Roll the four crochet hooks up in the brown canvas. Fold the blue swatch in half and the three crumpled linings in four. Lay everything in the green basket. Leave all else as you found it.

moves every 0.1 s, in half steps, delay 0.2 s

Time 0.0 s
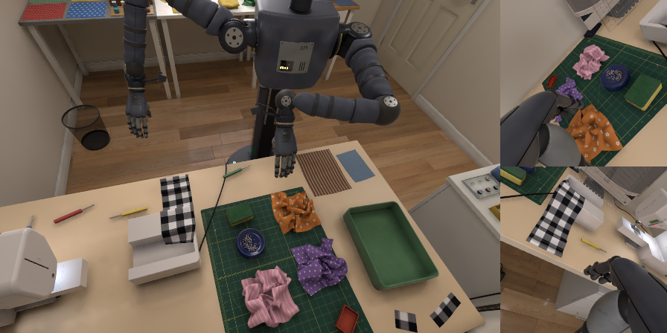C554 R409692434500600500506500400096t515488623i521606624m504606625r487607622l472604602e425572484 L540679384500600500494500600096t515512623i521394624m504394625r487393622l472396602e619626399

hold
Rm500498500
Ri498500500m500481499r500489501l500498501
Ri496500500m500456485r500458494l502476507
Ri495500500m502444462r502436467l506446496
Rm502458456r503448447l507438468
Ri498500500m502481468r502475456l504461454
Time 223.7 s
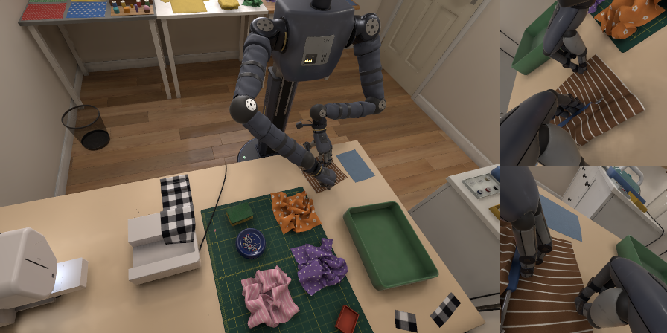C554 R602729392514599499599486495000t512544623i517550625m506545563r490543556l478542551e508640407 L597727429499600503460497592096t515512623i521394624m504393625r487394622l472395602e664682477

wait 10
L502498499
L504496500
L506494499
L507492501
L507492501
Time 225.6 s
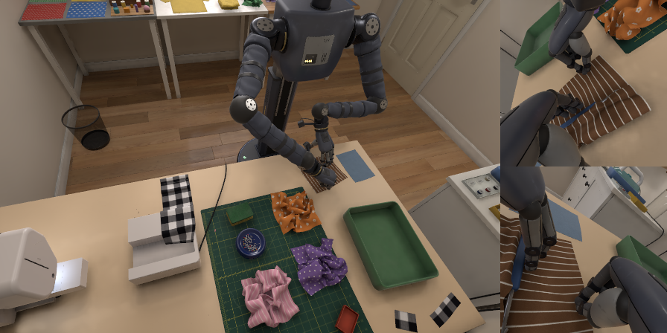C554 R602729392514599499599486495000t511544623i517550625m506545563r490543556l478542551e508640407 L599725429499600503460497592096t515512623i521394624m504393625r487394622l472395602e666681478

L503498510
L501498511
L499500512
L497502511
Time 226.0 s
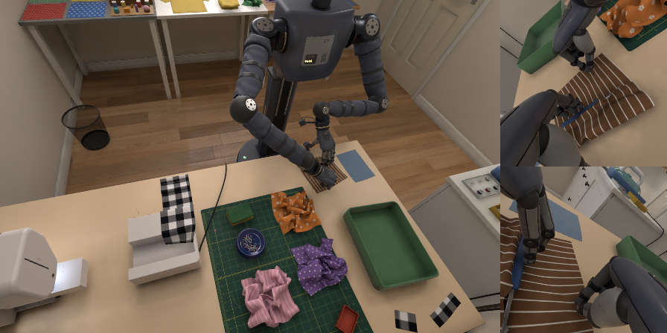C554 R602729392514599499599486495000t511544623i517550625m506545563r490543556l478542551e508640407 L600725431499600503460497592096t515512623i521394624m504393625r487394622l472395602e668681478

L496502509
L496500509
L496498509
L496498509
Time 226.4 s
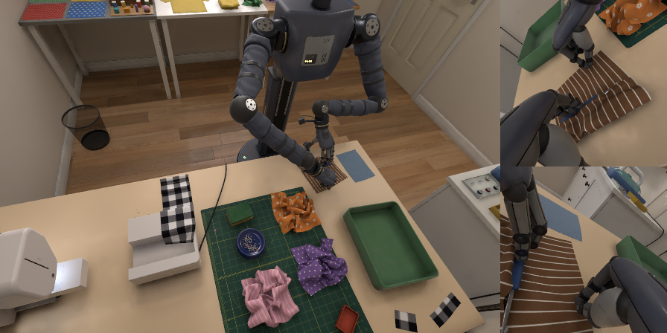C554 R602729392514599499599486495000t511544623i517550625m506545563r490543556l478542551e508640407 L599725433499600503460497592096t515512623i521394624m504393625r487394622l472395602e667682479

L495496507
L495494507
L497492506
L498492505
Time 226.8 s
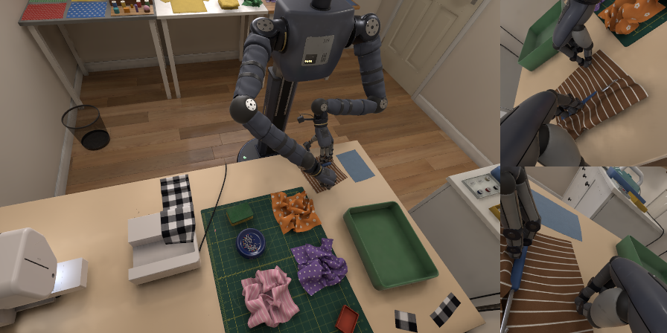C554 R602729392514599499599486495000t511544623i517550625m506545563r490543556l478542551e508640407 L599724435499600503460497592096t515512623i521394624m504393625r487394622l472395602e666682479

L497490504
L498490501
L500488500
L500488500
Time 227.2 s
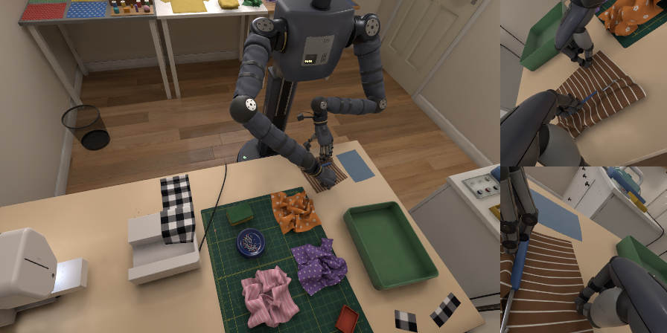C554 R602729392514599499599486495000t511544623i517550625m506545563r490543556l478542551e508640407 L598722436499600503460497592096t515512623i521394624m504393625r487394622l472395602e666683479

L500490500
L500492500
hold
L500498500
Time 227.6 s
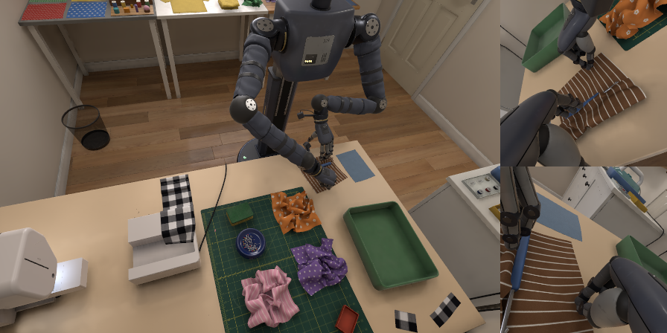C554 R602729392514599499599486495000t511544623i517550625m506545563r490543556l478542551e508640407 L598720436499600503460497592096t515512623i521394624m504393625r487394622l472395602e666682479

L500498500
hold
hold
hold
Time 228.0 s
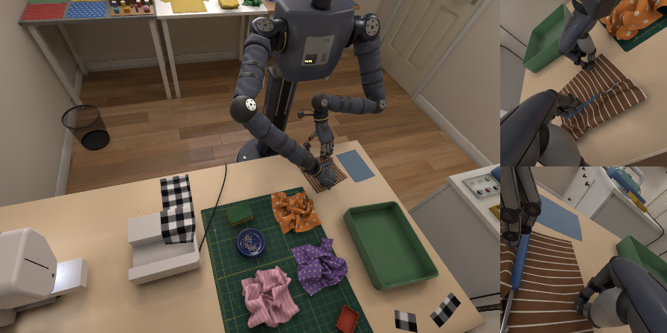C554 R602729392514599499599486495000t511544623i517550625m506545563r490543556l478542551e508640407 L598719436499600503460497592096t515512623i521394624m504393625r487394622l472395602e666682478

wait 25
Li499500500m500511501r500505501l500501500
Li497500500m500536491r500526498l501515506
Li495500500m501556469r501558479l505546502
Li495500500m502549455r502559453l507563478
Lm502526463r502537448l505548454
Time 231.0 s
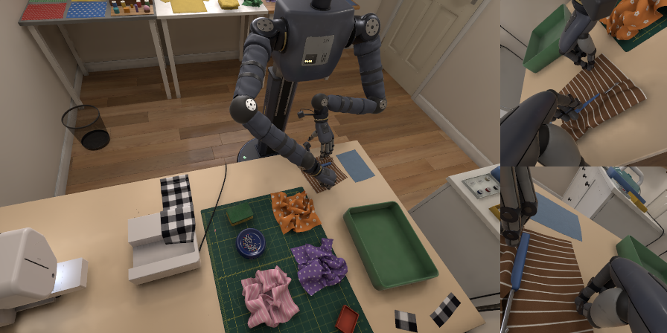C554 R602729392514599499599486495000t511544623i517550625m506545563r490543556l478542551e508640407 L598719436499600503460497592085t515512623i518394624m504430616r487423619l473413608e666682478

Lr502510464l503520457
Lm500502493l501502479
Lm500501494
Ll500500498
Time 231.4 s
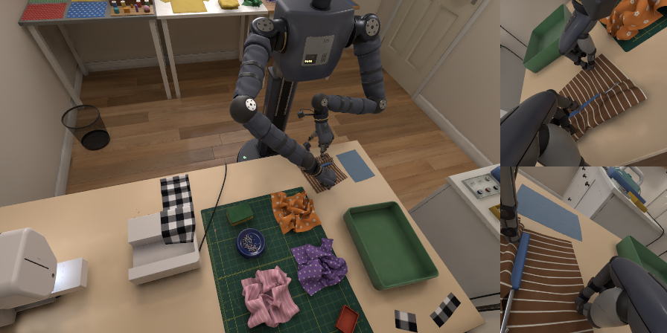C554 R602729392514599499599486495000t511544623i517550625m506545563r490543556l478542551e508640407 L598719436499600503460497592072t515512623i515395624m506456579r490460567l479461563e666682478

Lt500491501i500504501m500500497l500499497
L502500499t500483501i500512501
L503500496i500512501
L503500494t500487500i500510500
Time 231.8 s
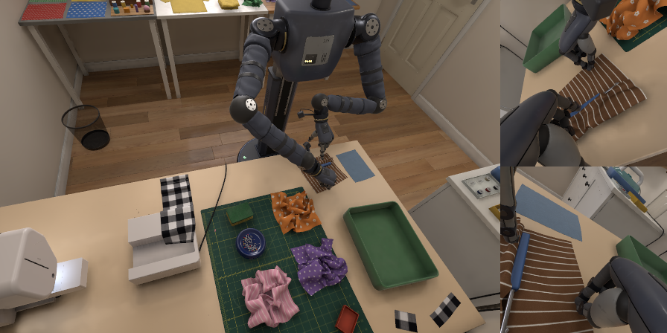C554 R602729392514599499599486495000t511544623i517550625m506545563r490543556l478542551e508640407 L598719436499600503460497592060t515504624i515400626m506457574r490460566l479461560e666682478

L503500492500498500500t500486500i500510499
L503500489t500485500i500512500
L505500488t500486500i500512500e503492492
L505500488500498500500t500490500i500512500
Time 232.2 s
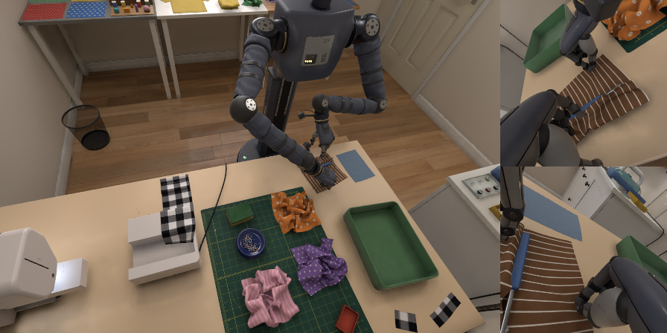C554 R602729392514599499599486495000t511544623i517550625m506545563r490543556l478542551e508640407 L599719435499600503459497591035t515486624i515416625m506457574r490460566l479461560e666682478

L505500488t500492500i500512500
L503500489498498501500t500492500i500512500
L505500488t500500499i500503500
L505500488499498498500t501490497i501512497m500500498r500500498l500500498
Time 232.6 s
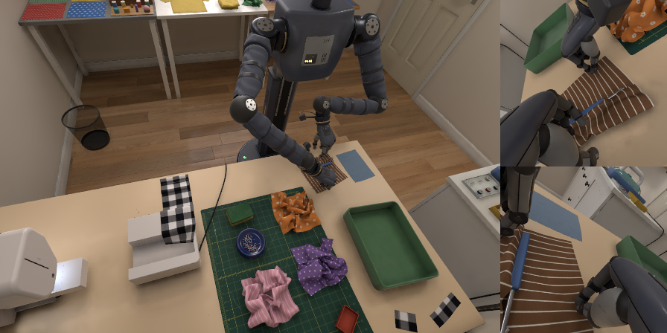C554 R602729392514599499599486494000t511544623i517550625m506545563r490543556l478542551e508640407 L600719432499600502458497591016t515475624i515430626m506457574r490460566l479461560e667681477

L505500488t500499500i500502500m500499500r499500500l501500500
L505500488t501491499i501511498m500500499r500500499l500500499
L507500487500498500500t501485496i502516495m500500497r500500497l500500498
L505500488t500502501i500499500m500500501r500500501l500500501
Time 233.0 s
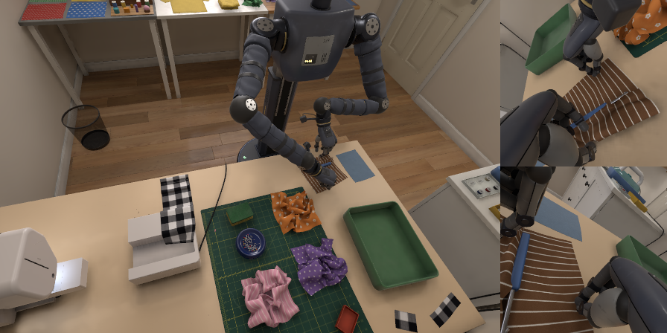C554 R602729392514599499599486494000t511544623i517550625m506545563r490543556l478542551e508640407 L601719430500600502457498590008t516470623i516437625m506456573r490460566l479461559e667680476

L505500488498498501500t500496499i500504499m501500500r500500499l501500500
L505500488t499510503i498489504m500500502r500500502l500500502
L505500488m500500501r500500501
L505500488500498500500i499493502
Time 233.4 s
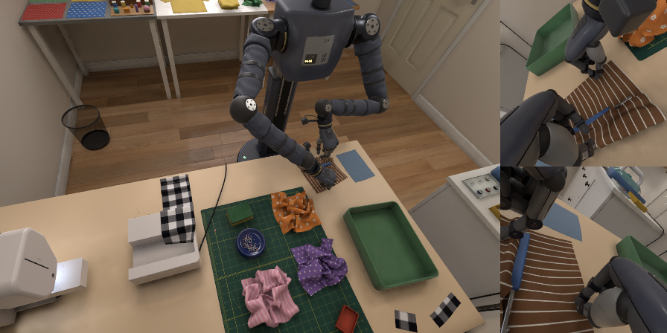C554 R602729392514599499599486495000t511544623i517550625m506545563r490543556l478542551e508640407 L602719427499600501456499590000t516465623i516443624m507456573r490460565l479461559e667680476

L505500488
L503502489
L506504490
L506504490
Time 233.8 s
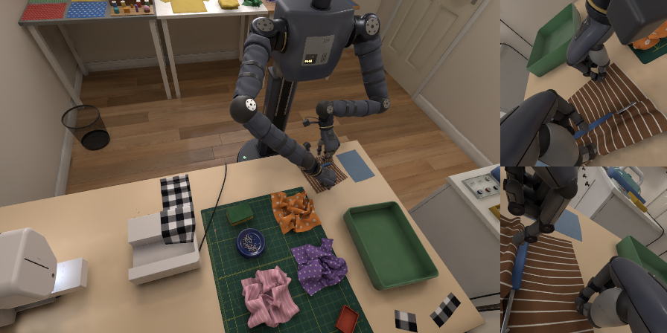C554 R602729392514599499599486495000t511544623i517550625m506545563r490543556l478542551e508640407 L603720425499600501455498589010t515471624i515436625m506456574r490460566l478461560e667680476

L504506491
L503506492
L503506492
L503504494
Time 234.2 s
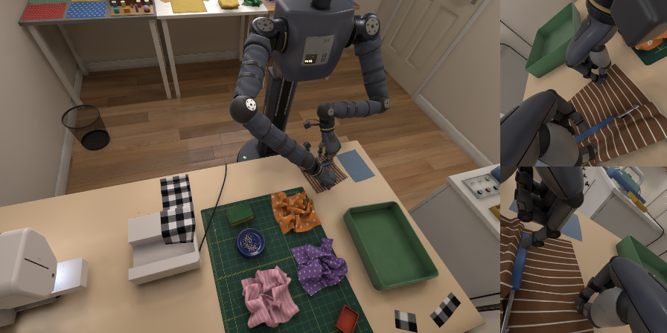C554 R602729392514599499599486495000t511544623i517550625m506545563r490543556l478542551e508640407 L604721423499600501455498589010t515471624i515436625m506456574r490460566l478461560e668679475

Le503494494
hold
L499500498
hold
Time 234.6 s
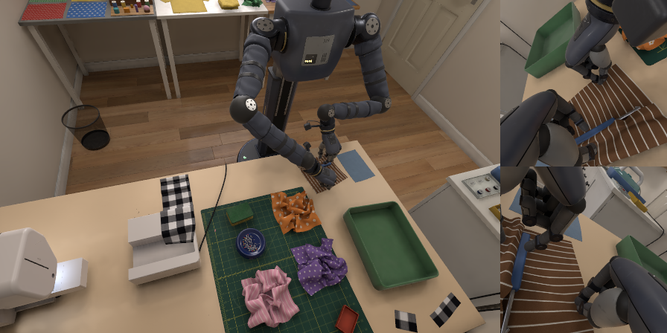C554 R602729392514599499599486495000t511544623i517550625m506545563r490543556l478542551e508640407 L604721422499600501455499589010t515471624i515436625m506456574r490460566l478461560e668679475

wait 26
L500502500
L500504500
L500506500499500498500
L500506500
L500508500
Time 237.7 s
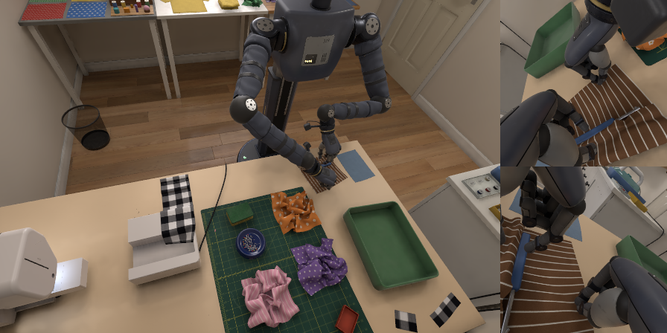C554 R602729392514599499599486495000t511544623i517550625m506545563r490543556l478542551e508640407 L604722422499600501455499589010t515471624i515436625m506456574r490460566l478461560e668679475

L501512502
L501512502
L500512500497500499500
L500510500
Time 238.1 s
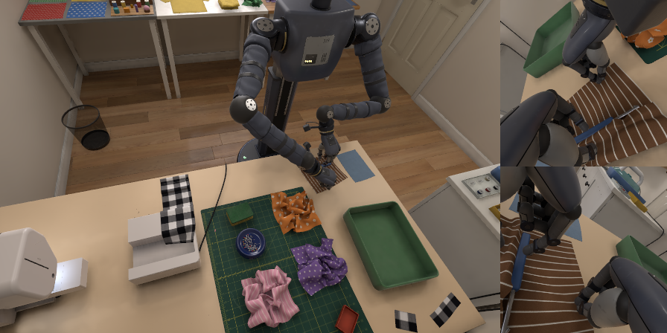C554 R602729392514599499599486495000t511544623i517550625m506545563r490543556l478542551e508640407 L604724422500600501455499589010t515471624i515436625m506456574r490460566l478461560e668679475

L500508500
L500506500
hold
hold
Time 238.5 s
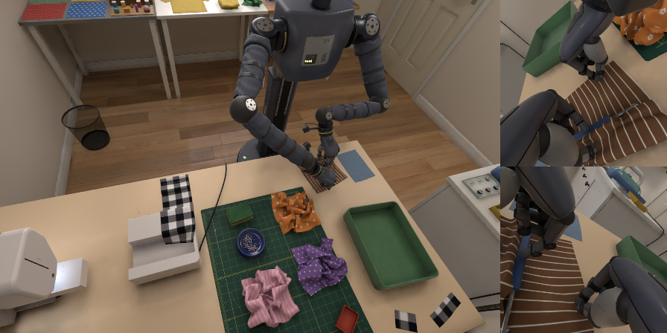C554 R602729392514599499599486495000t511544623i517550625m506545563r490543556l478542551e508640407 L604725422500600499455501589009t515470624i515436625m506456574r490460566l478461560e668680476

hold
Lt500496500i500505500
hold
Li501506500
